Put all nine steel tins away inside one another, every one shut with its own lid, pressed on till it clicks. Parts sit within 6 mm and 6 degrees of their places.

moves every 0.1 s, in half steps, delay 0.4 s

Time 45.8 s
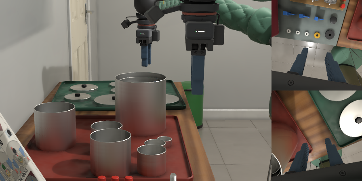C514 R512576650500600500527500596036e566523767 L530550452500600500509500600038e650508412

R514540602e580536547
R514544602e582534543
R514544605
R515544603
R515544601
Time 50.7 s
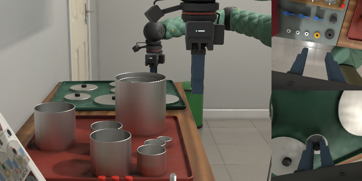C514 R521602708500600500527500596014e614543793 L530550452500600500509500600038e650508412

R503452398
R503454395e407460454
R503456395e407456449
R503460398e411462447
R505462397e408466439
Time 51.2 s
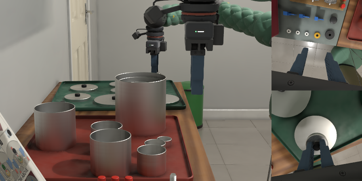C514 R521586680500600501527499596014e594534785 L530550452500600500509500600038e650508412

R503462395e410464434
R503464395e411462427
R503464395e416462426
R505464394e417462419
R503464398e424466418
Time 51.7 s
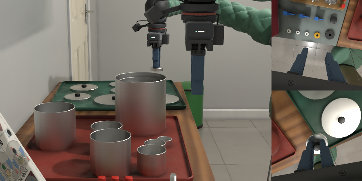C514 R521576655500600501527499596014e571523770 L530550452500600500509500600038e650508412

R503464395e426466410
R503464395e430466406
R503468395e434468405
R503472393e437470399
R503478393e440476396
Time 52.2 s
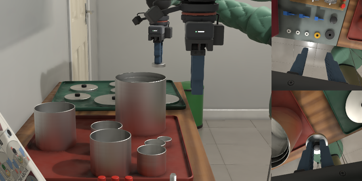C514 R521567623500600501527499596014e550512748 L530550452500600500509500600038e650508412

R505484391e444480392
R505496391e447486392
R503508393e450496389
R503526398e453508392
R503542404e457518399
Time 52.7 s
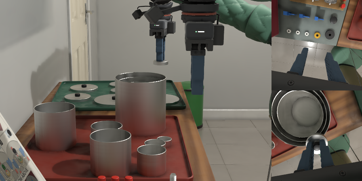C514 R522561597500600501527499596014e534503722 L530550452500600500509500600038e650508412

R505560417e460532411
R503578429e462542416
R503594446e466552435
R503600460e471558445
R503600477e476558462
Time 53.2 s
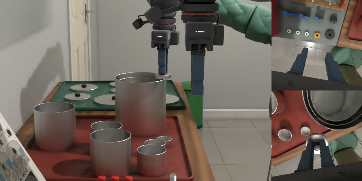C514 R522570570500600501527499596014e523504696 L530550452500600500509500600038e650508412

R501592487e480554472
R503576494e485548479
R503558497e489536483
R503530500e493524490
hold
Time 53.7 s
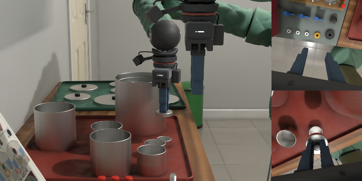C514 R522597560500600500527500596014e516517684 L530550452500600500509500600038e650508412

hold
hold
hold
hold
hold
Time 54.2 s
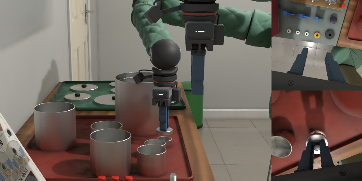C514 R522605559500600500527500596014e515522682 L530550452500600500509500600038e650508412

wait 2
R503508506489500503500
R504518510480500506500
R501520510483500506500
R501514504
R501510499
R501502496
R500498494
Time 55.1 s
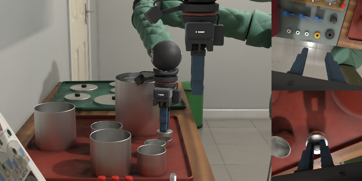C514 R523608561497600491527510596014e516526689 L530550452500600500509500600038e650508412

R500498497
R501502499
R501502499503500500500
R501502499511500497500
R501502499516500496500
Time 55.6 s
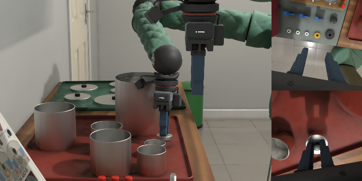C514 R522610559497599490527510596014e515527688 L530550451500600500509500600038e650508412

R503508500513500496500
R501512504
R501518504
R501528504
R501528504
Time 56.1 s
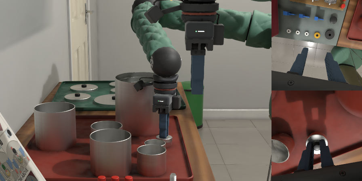C514 R522612559500600499527501596014e514526682 L530550451500600500509500600038e650508412

R501528504503500500500
hold
hold
R503492503e500494494
R500458500e503478494
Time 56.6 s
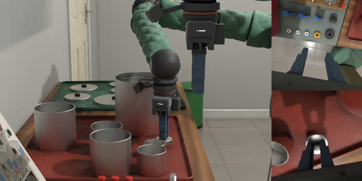C514 R522612559500600499527501596014e514527681 L531550452500600500509500600038e649508412

R499428490e504466490
R496414476e504462479
R490434459e500474458
R482460445e495492441
R475484435e492506432
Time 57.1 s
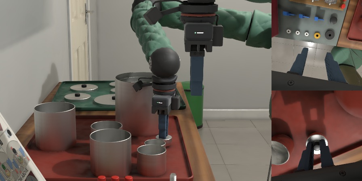C514 R521605558500600500527500596014e515522681 L530550452500600500509500600038e650508412

R475500435e492514429
R483512449e493518442
R490512467
R496506487
hold
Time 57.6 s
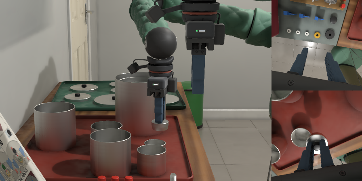C514 R516596543500600501527499596014e514519667 L530550451500600500509500600038e650508412

hold
hold
R503510500
R504522499
R503530500
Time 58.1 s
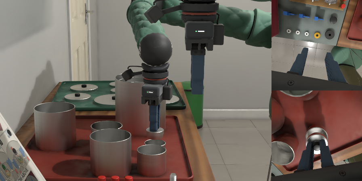C514 R515598539500600500527500596014e514520663 L530550452500600500509500600038e650508412

R501532501
R501534501
R501530501
R501524501
R503516503500498500510
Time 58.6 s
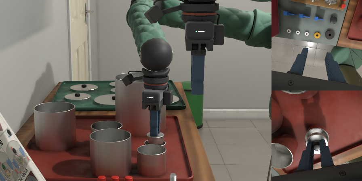C514 R515605538500600500527500596014e513524662 L530550452500600500509500600038e650508412

R503506503500498500508
hold
hold
hold
hold
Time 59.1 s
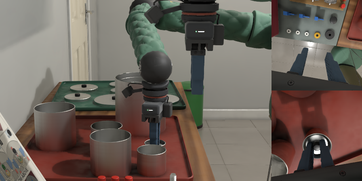C514 R515611538500600500526500597020e512527662 L530550452500600500509500600038e650508412

R500468503
R499438504
R496410510
R493396518500502500514e510454518
R483392531e513450527
R476398541e513456535
R466404554e512466547
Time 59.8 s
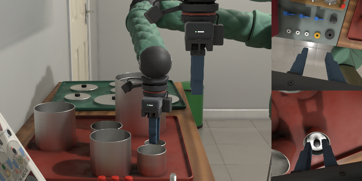C514 R514600539500600500526500597022e514522664 L530550452500600500509500600038e650508412

R461414563e514470554
R453428575e514480559
R449438582500500500500e514488562
R446452587e514496565
R444464589e512502564
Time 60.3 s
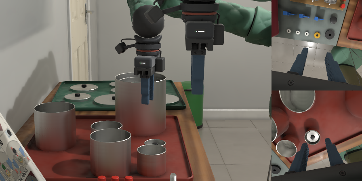C514 R506574551500600500527500596036e518509677 L530550452500600500509500600038e650508412

R443474590e512506561
R440482593e514510559
R440488596e514516559
R440492596e514518557
R440496596e515518555
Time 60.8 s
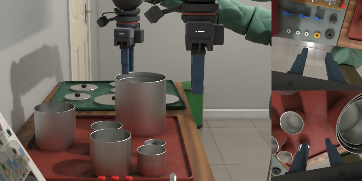C514 R491563574500600500527500596036e522507697 L530550452500600500509500600038e650508412

R440500596e514520548
R439500594e514520545
R439500594e512520541
R439502597e512520538
R440506596e513522535
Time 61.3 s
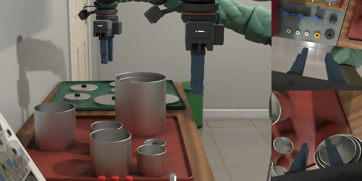C514 R475561599500600500527500596036e528510714 L530550452500600500509500600038e650508412

R440510596e510522530
R443514593e507522524
R441520592e506526523
R441528592e504532521
R446538587e501532516
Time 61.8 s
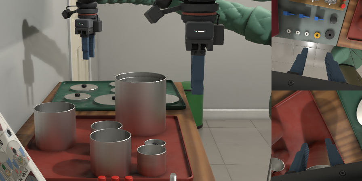C514 R458563624500600500527500596036e533515727 L530550452500600500509500600038e650508412

R446548587e500538514
R450560580e497538508
R456568572
R463582562
R470590549
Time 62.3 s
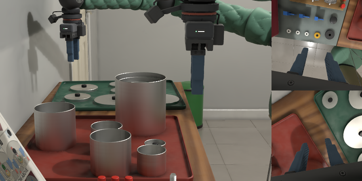C514 R444571646500600500527500596036e535522734 L530550452500600500509500600038e650508412

R479596535
R487590521
R494578511
R500556506
R501528504
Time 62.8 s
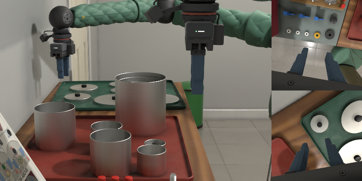C514 R433593662500600500527500596036e535534737 L530550452500600500509500600038e650508412

R503508503
hold
hold
R501514501e490508487
R501528501e490514487
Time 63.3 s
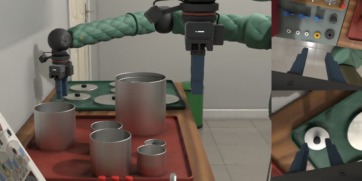C514 R431609664500600500527500596036e535540737 L530550452500600500509500600038e650508412

R501528501e492518489
R501516501e492516489
R503506500e490510487
R503500500
hold
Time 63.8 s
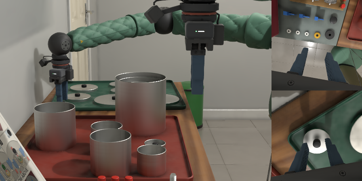C514 R431614664500600500527500596036e534542737 L530550452500600500509500600038e650508412

R501496501500500500464
hold
hold
hold
hold
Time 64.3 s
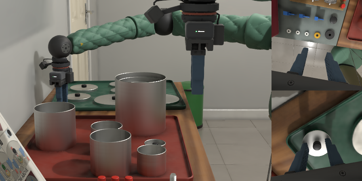C514 R431615664500600500527500596036e534542737 L530550452500600500509500600038e650508412

hold
R503472500
R504444499
R510416490
R516402482
R524398470
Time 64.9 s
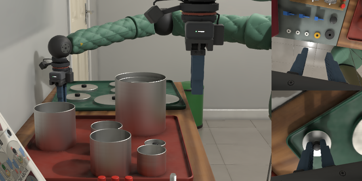C514 R431613664500600500527500596016e534542737 L530550452500600500509500600038e650508412

R531404458e494458483
R537414446e493458479
R544422437e492464477
R551436430e489472474
R554446424e489472472
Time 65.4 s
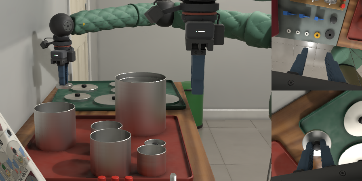C514 R436590658500600500527500596016e535531737 L530550452500600500509500600038e650508412

R556454420e487478470
R557462418e485482467
R561468414e482482462
R561474414e480484457
R561480411e479488456
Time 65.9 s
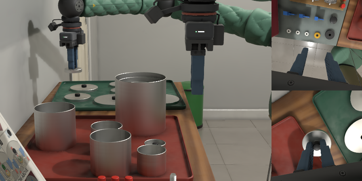C514 R448574638500600500527500596016e534521732 L530550452500600500509500600038e650508412

R561484411e478486452
R561488411
R563490413
R563492413
R563492413
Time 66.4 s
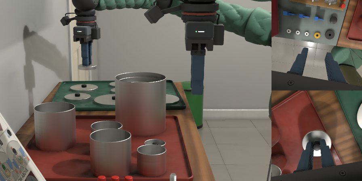C514 R464568615500600500527500596016e530515723 L530550452500600500509500600038e650508412

R563492413e478488438
R561492411e478486432
R561496411e478490429
R561500411e478496426
R561504414e479498425
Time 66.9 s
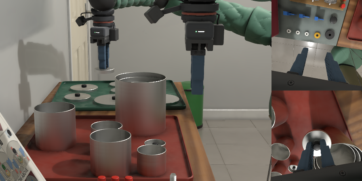C514 R480566591500600500527500596016e525512709 L530550452500600500509500600038e650508412

R563510413e479500422
R560516416e481504421
R560524416
R557536421
R554546424
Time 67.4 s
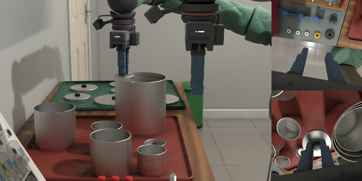C514 R497568564500600500527500596016e521508691 L530550452500600500509500600038e650508412

R548562432
R541572442
R530582459e486542446
R521582473
R513568487
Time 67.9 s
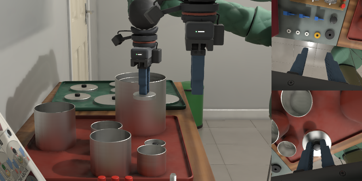C514 R510579545500600501527499596016e516512671 L530550452500600500509500600038e650508412

R507550496
R503526500
hold
hold
hold
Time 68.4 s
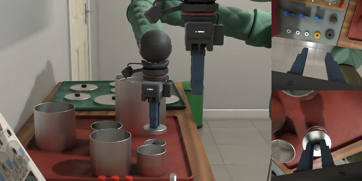C514 R515599538500600500527500596016e514521663 L530550452500600500509500600038e650508412

hold
R503508506491500503500
R503518509483500506500
R503520509
R503514503
R503508497
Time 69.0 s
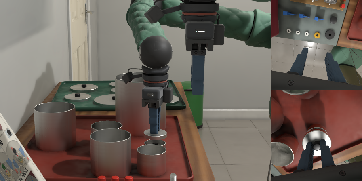C514 R515602539499600496527504596016e513523664 L530550451500600500509500600038e650508412

R501502496
R501498496
R500498497
R500500497
R501502499
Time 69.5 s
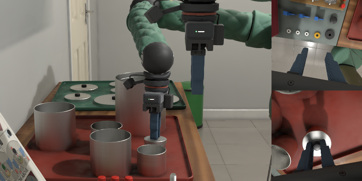C514 R515605539498600493527507596016e513526667 L530550451500600500509500600038e650508412

R503502500507500499500
R501502501513500496500
R501508501
R503514503504500499500
R501520504
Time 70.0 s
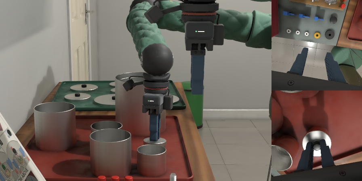C514 R515606538498600495527506596016e513526665 L530550452500600500509500600038e650508412

R501528504
R501528504
hold
hold
hold
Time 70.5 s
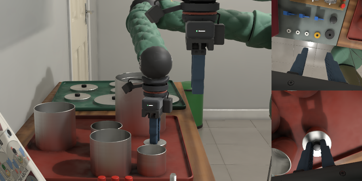C514 R515607538500600499527501596016e513527662 L531550452500600500509500600038e650508412

R503492503
R501458501
R501424496e507460490
R503406489
R502408476
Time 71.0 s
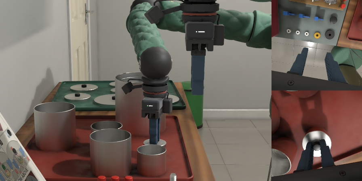C514 R515607538500600499527501596016e513527662 L530550452500600500509500600038e649508412

R499422462
R495450443
R492478429
R493500428
R495510435
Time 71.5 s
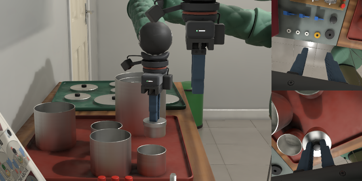C514 R514585531500600500527500596016e515516658 L531550452500600500509500600038e650508412

R496518453
R497520472
R500512489
hold
hold
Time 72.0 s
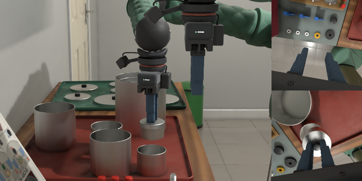C514 R512587515500600500527500596016e516518641 L530550451500600500509500600038e650508412

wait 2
R501508501
R501522501
R501536501
R501546501
R503552503e497530480
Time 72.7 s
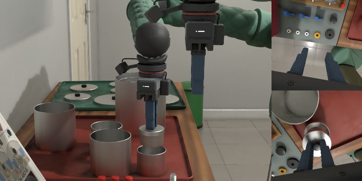C514 R511589513500600499527501596016e516519640 L530550452500600500509500600038e650508412

R503552503
R503538500
R503524500500500500510
R503508503500500500508
hold
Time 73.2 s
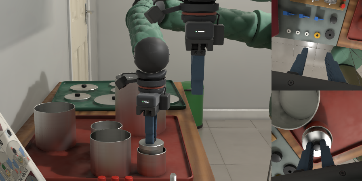C514 R511602513500600500527500596016e515525639 L530550452500600500509500600038e650508412

hold
R501498501
hold
hold
hold
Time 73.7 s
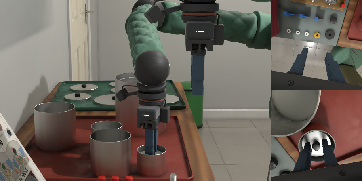C514 R511606513500600500527500596024e514527638 L530550452500600500509500600038e650508412

R501472501
R501444501
R501414507501500501500
R503398514501498501514
R500392528
R497396545
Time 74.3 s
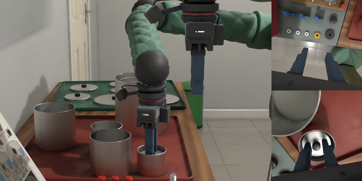C514 R511603513500600500527500596024e515524639 L530550452500600500509500600038e650508412

R493410566
R490428583e504466569
R488448599
R488466607
R487484612
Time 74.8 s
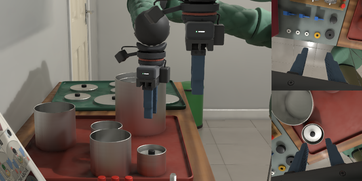C514 R511577520499600500526500597038e517511649 L530550452500600500509500600038e650508412

R487494614
R488500610e509508595
R488500613e514508596
R488498610e516510593
R487500614e519516596
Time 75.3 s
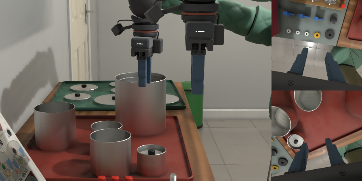C514 R507567547499600500526500597038e518508676 L530550452500600500509500600038e650508412

R487500612e523516592
R487500612e528516591
R488500613e532518592
R488500610e535518586
R487500612e539516585
